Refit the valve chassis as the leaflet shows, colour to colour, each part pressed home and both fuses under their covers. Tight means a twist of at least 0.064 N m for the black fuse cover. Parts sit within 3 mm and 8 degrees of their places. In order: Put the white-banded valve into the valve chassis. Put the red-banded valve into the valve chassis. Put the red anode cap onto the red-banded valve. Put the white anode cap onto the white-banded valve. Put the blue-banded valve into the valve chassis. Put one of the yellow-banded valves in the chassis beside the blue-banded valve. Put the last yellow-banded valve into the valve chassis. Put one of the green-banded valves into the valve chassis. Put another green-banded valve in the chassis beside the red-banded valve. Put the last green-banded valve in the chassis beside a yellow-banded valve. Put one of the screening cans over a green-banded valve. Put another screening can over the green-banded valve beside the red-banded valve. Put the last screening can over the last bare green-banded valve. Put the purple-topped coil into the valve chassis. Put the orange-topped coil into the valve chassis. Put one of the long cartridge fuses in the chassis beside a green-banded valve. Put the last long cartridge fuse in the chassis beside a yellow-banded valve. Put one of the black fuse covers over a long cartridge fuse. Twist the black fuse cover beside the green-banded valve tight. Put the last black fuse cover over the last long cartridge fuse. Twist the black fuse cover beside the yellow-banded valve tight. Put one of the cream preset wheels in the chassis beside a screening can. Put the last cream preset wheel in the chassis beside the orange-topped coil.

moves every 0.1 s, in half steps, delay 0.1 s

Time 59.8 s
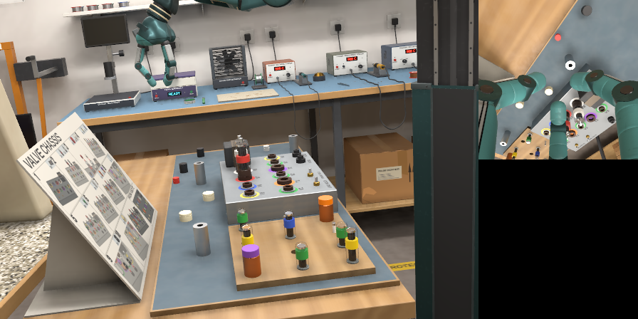C515 R445536609501600500598499520030t500476652i520512652m480512652e525486596

hold
hold
hold
R500502500
R502510499e500508500
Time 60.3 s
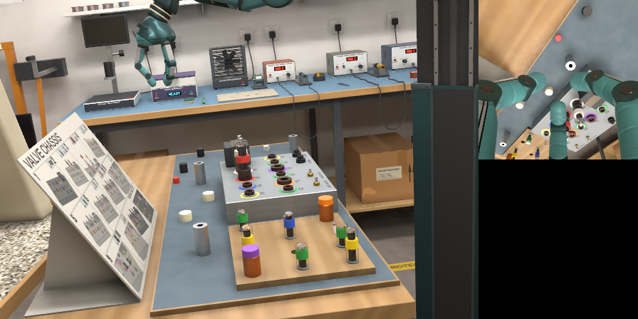C515 R445536609500600500598500521030t500476652i520512652m480512652e525487595

R502518499e500520500
R500528500e500530500
R499536498e498536501
R499544498e500540500
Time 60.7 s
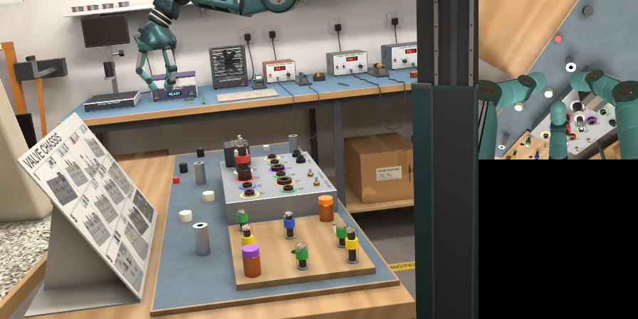C515 R445540609500600500598500521030t500476652i520512652m480512652e526491595

R500548500e500542500
R500546500e500542500
R500544500e500542500
R500542500e500542500
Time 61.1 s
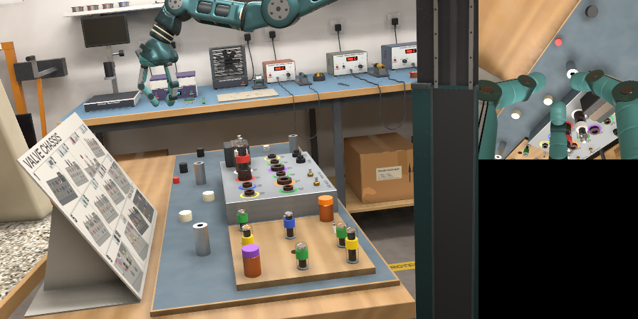C515 R445550609500600500598500521030t500476652i520512652m480512652e526500595

R500542500e500542500
R500542500e500542500
R500538500e500540500
R500536500e500540500
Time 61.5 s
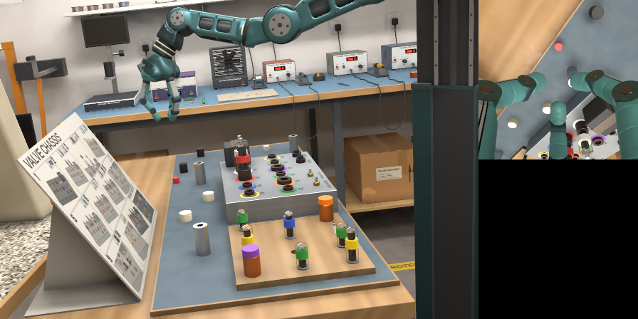C515 R445560609500600500598500521030t500476652i520512652m480512652e526509595

R500538500e500540500
R500542500e500542500
R500544500e500544500
R500544500e500544500
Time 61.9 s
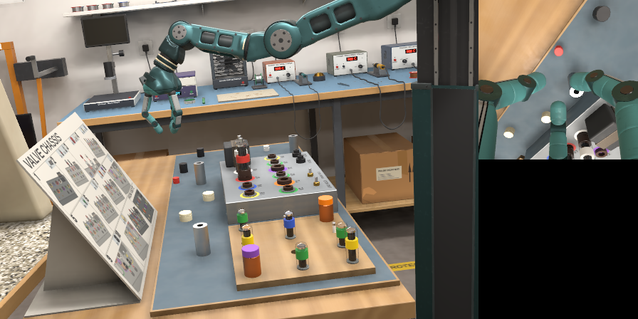C515 R445568609500600500598500521030t500476652i520512652m480512652e526518595

R500542500e500542500
R502540499e500542500
R502538499e500540500
R500540500e500538500
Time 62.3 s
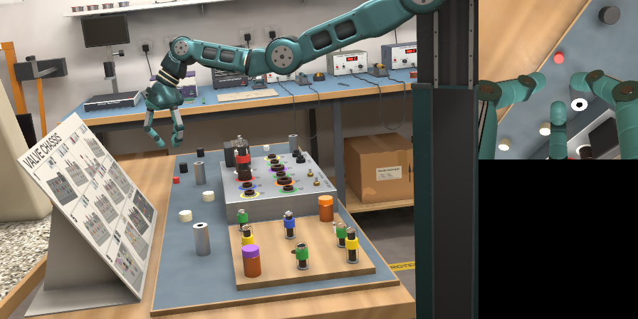C515 R445578609500600500598500521030t500476652i520512652m480512652e526528595

R500538500e500538500
R500536500e500540500
R500540500e500542500
R500542500e500542500
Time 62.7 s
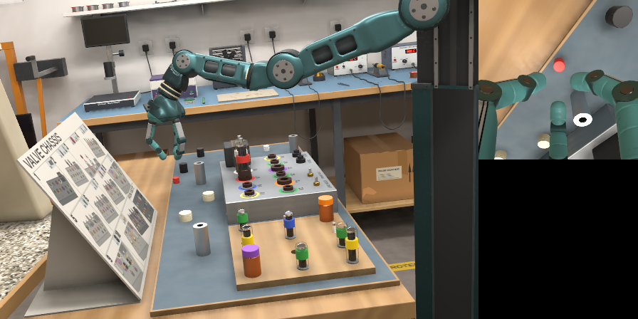C515 R445586609500600500598500521030t500476652i520512652m480512652e526536595

R500538500e500542500
R500530500e498540501
R500520500e500530500
R500510500
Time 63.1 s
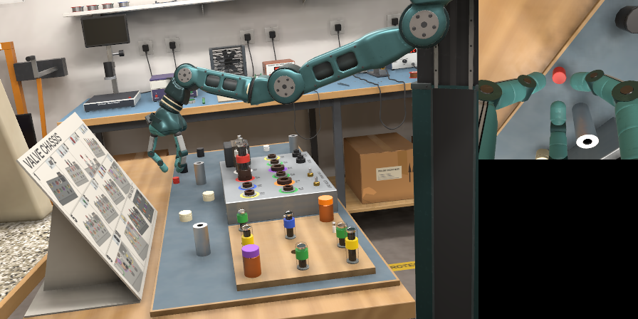C515 R445595609500600500598500521030t500476652i520512652m480512652e525545595

hold
R502502499
hold
hold
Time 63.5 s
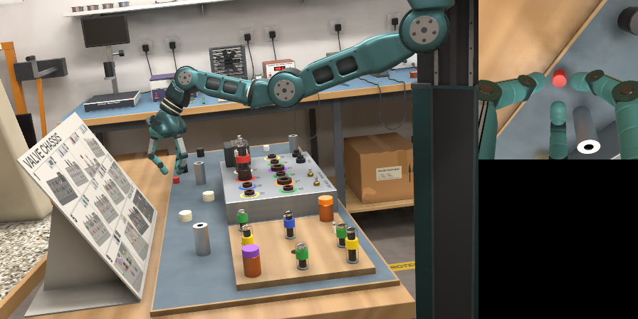C515 R445596609500600500598500521030t500476652i520512652m480512652e525547595

hold
R501514502
R501528502t500503500i498499500m502499500
R501530502t500505500i497498500m504498500
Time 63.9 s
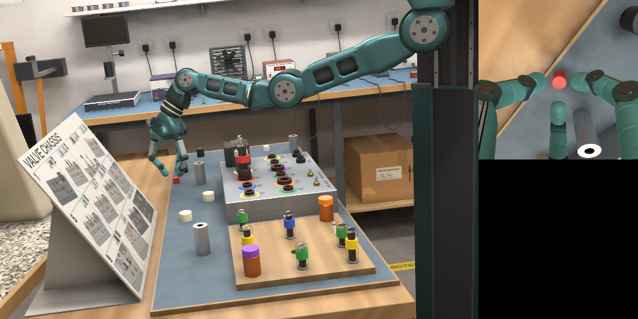C515 R445598609500600500598500521030t500476652i520512652m480512652e526547595

R501522502t500505500
R501512502t500505500i496498500m504498500
Rt500505500i496498500m504498500
Rt500505500m504498500
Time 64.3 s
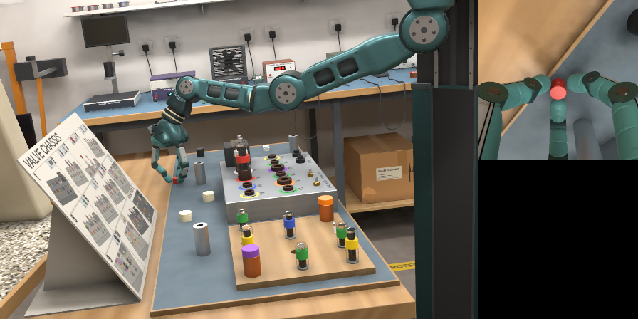C515 R445602610500600500598500521020t500483652i516510652m484509652e526548596

Rt500505500i496498500m504498500
Rt500503500i496498500m504497500
Rt500503499i497498499m503498499
Rt500507496i491495495m509495494
R502496499t500512493i486492491m515491490
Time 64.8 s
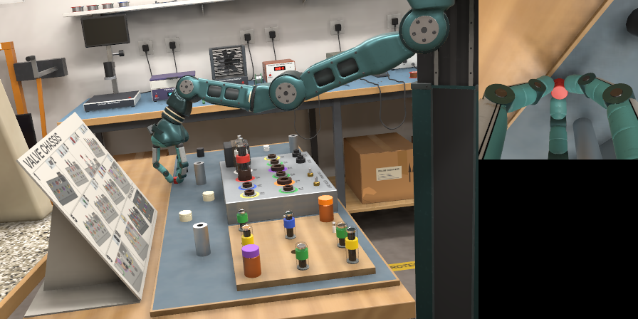C515 R445602610500600500598500521014t500486653i514508653m486508653e526548596

R500486500t500513493i484491490m516490490e500484500
R499472498e500466500
R500460500t500510495i487493493m513492493e500458500
R502452499t500508496i490494494m511494494e500458500
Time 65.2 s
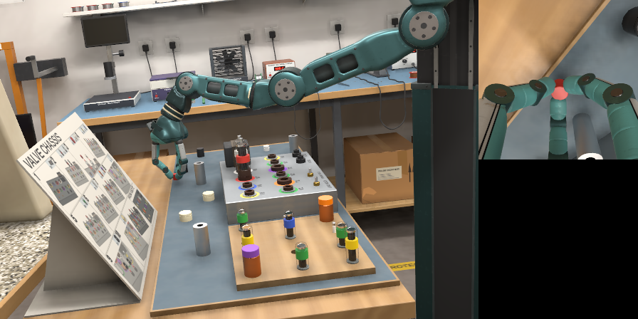C515 R445599610500600500598500521012t500487652i513508652m487507652e526545595

R500446500e500456500
R500450500e500458500
R500456500e500458500
R500460500e500458500
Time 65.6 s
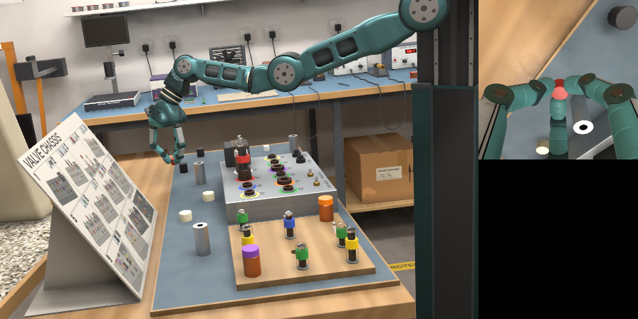C515 R445587609500600500598500521012t500487652i513508652m487507652e526536595

R500462500e500460500
R500460500e500462500
R500462500e500462500
R500464500e500462500
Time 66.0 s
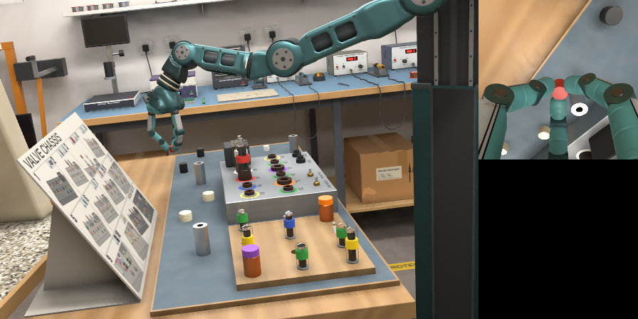C515 R445579609500600500598500521012t500487652i513508652m487507652e526527596

R502464499e500462500
R502458499e500460500
R500458500e500458500
R500462500e500458500
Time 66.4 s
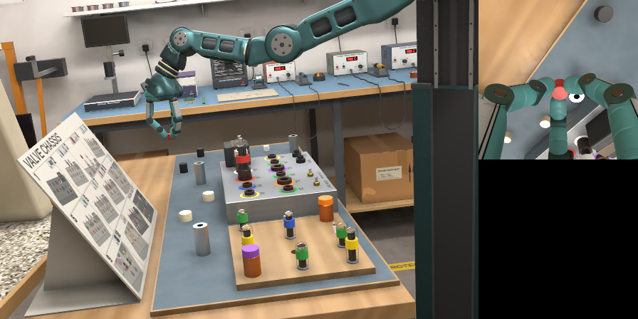C515 R445570609500600500598500521012t500487652i513508652m487507652e526518595

R500458500e500458500
R500458500e500460500
R500464500e500462500
R500472500e500464500
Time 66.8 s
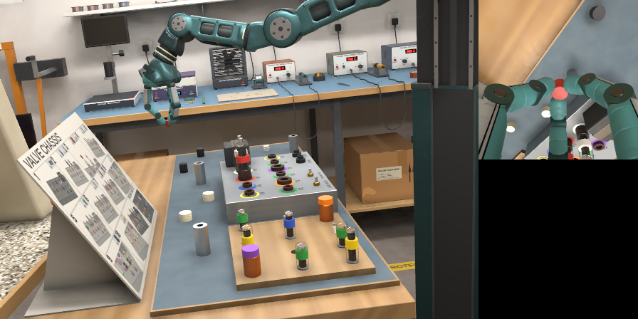C515 R445561609500600500598500521012t500487652i513508652m487507652e526509596

R500484500e500474500
R502494499e500490500
hold
hold
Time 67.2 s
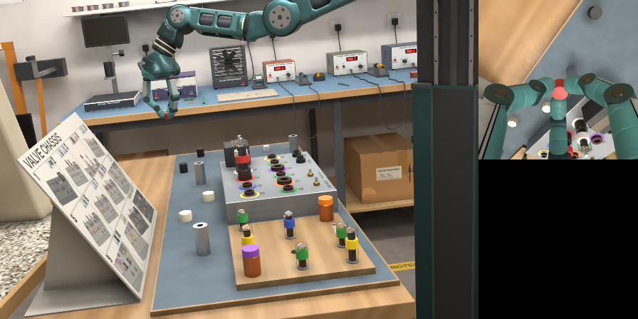C515 R445557610500600500598500521012t500487652i513508652m487507652e526504595

R513498487
R529496472498498501500
R549498453498496501500i488494494m512494494
R565498440500494500500t500510495i487493492m514493492
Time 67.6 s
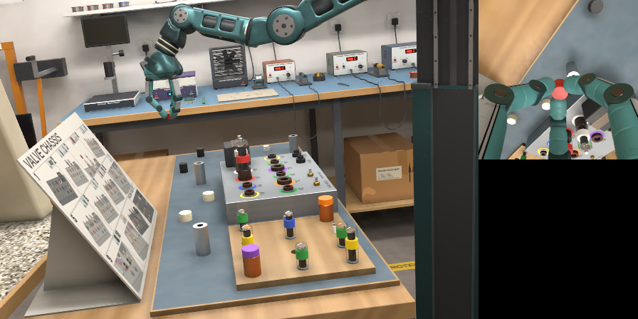C515 R448557607500600500598500521012t500487652i513508652m487507652e529511594

R574500433502492499500t500511494i485492491m515492491
R576500429500492497500t500512494i485491491m516492491
R576500429499492498500
R576500429499492498500
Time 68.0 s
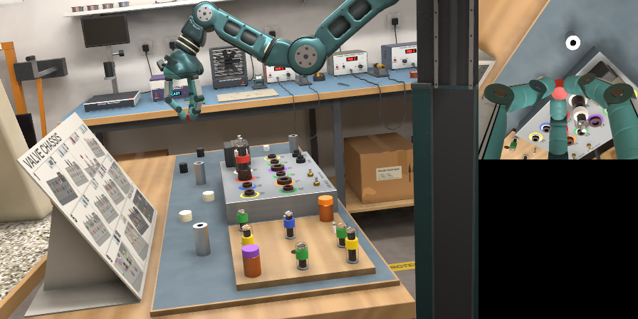C515 R461557594499600501597501526012t500487652i513508651m487507652e539529586

R576502429500492497500
R574502430500492497500
R573504431499492498500
R570506434497492497500
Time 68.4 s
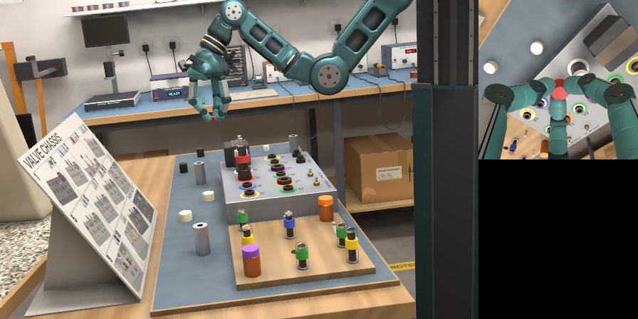C515 R480557577499600501595501532012t500488652i513508651m487507652e550540578

R557508446
R540510463500498497500
R521518481t500509495i487493493m513493492
R507524492t500507496i490494494m511494494
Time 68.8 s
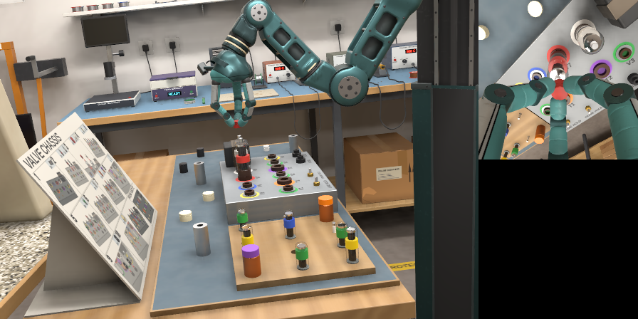C515 R493559565499600500594500535012t500488652i513508651m487507652e558546573

R500518497m511494494
Rm511495494
R498500501i489494495
hold
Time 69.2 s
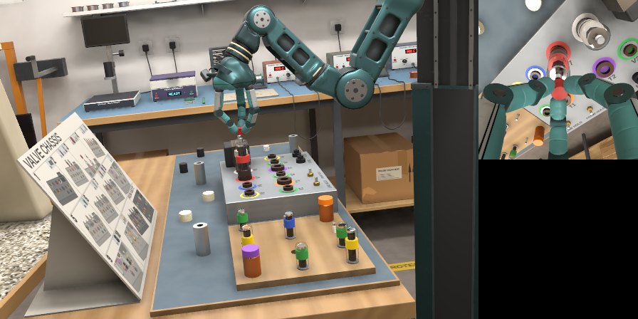C515 R494562564500600500593500536012t500487652i513508651m487507652e561547573

R500500500
R497506500
R497514500
R498516501
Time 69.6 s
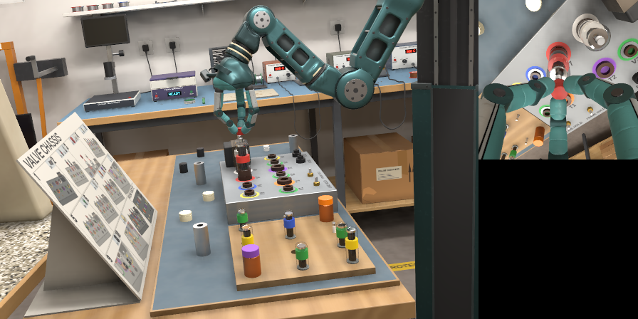C515 R494563564500600500593500536012t500487652i513508652m487507652e561547573

R500514500
hold
hold
R500500500
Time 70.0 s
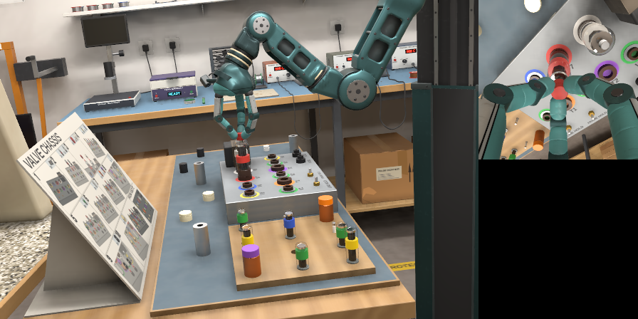C515 R493565564500600500593500536012t500487652i513508652m487507652e562548573

hold
R500502500
R500510500
R500516500
R500516500
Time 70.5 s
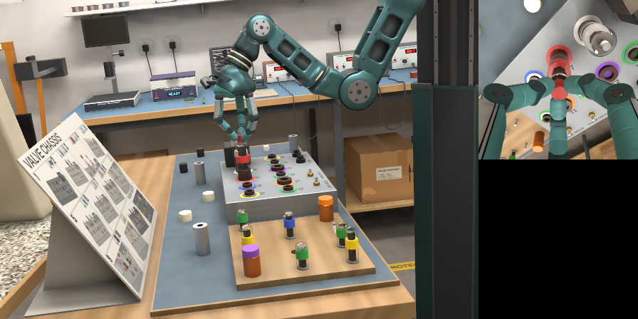C515 R493567564500600500593500536012t500487652i513508652m487507652e563548573

R500520500500498500500t500509496i487493493m512494494
R500520500t500510496i486492492m514493493
R500520500t500511495i485491491m515492492
Rm515492492
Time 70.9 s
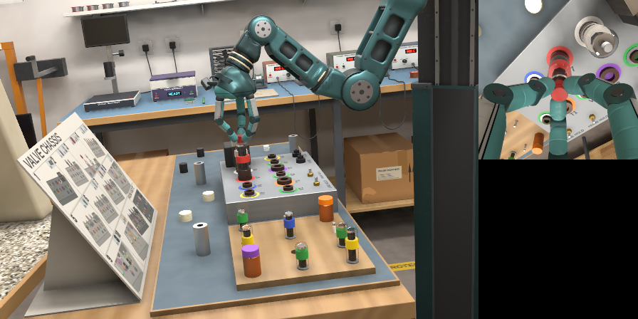C515 R493567564499600500593501536012t500487652i513507651m487507651e563548573

Rt500512494m515491492
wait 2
R500508500
R500500500t500509496i489494494m512493494
R500500500t500503498i496498498m504498498
Rt500499500i501500500m500500499
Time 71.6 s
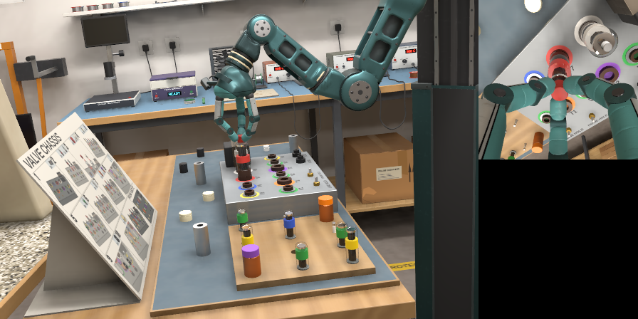C515 R493567564500600500593500536012t500487652i513508651m487508652e563548573

Rt500499500m499501500
Rt500498500i501501500m499501500
Rt500498500i502501500m498501500
Rt500494500i504502500m496502500
